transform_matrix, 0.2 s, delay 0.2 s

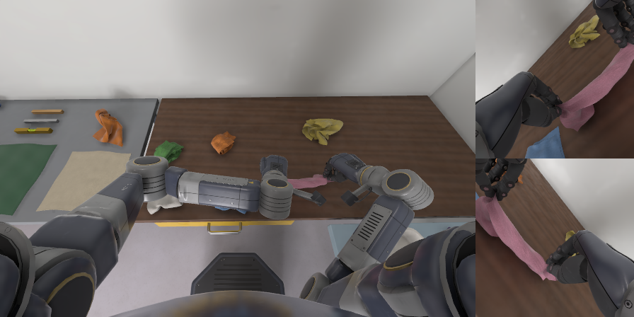R 397 -302 900, 15 0 -99, 92 36 14, 0, tips 17 43 124, 23 53 127, 6 49 126, -13 47 122, -27 49 110. L 396 -123 900, 19 -2 -98, -96 22 -19, 0, tips 14 -42 123, 21 -53 126, 6 -51 125, -13 -47 122, -28 -49 109. Base. Head 0 57. Camera 102 -1 1470, 54 0 -84, 0 -100 0
right matrix: -0.358 0.922 0.149 0.397 0.932 0.362 0.001 -0.302 -0.053 0.140 -0.989 0.900; gripper: 0.000; thumb: 0.017 0.043 0.124; index: 0.023 0.053 0.127; middle: 0.006 0.049 0.126; ring: -0.013 0.047 0.122; little: -0.027 0.049 0.110
left matrix: -0.221 -0.956 0.191 0.396 -0.975 0.222 -0.016 -0.123 -0.027 -0.189 -0.982 0.900; gripper: 0.000; thumb: 0.014 -0.042 0.123; index: 0.021 -0.053 0.126; middle: 0.006 -0.051 0.125; ring: -0.013 -0.047 0.122; little: -0.028 -0.049 0.109
base: 0.000 0.000 0.000
head: -0.001 1.001

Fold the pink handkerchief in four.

right matrix: -0.302 0.942 0.147 0.420 0.952 0.305 0.004 -0.302 -0.041 0.141 -0.989 0.924; thumb: 0.021 0.082 0.101; index: 0.019 0.029 0.114; middle: 0.005 0.037 0.119; ring: -0.013 0.048 0.122
left matrix: -0.236 -0.961 0.141 0.419 -0.971 0.238 -0.002 -0.123 -0.032 -0.137 -0.990 0.924; thumb: 0.020 -0.079 0.101; index: 0.019 -0.028 0.114; middle: 0.005 -0.041 0.119; ring: -0.013 -0.046 0.122
